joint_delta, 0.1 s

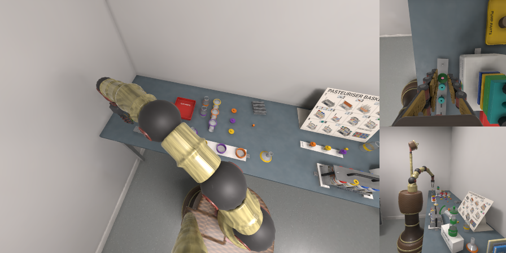R joints -65 44 18 54 0 63 -28, 350 701 149, 0 0 -100, 100 6 0, 22. Torso joints 280. Base. Camera 37 221 891, 45 14 -88, 30 -95 1

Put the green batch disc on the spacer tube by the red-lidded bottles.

R508439503542497520514495 B500500500
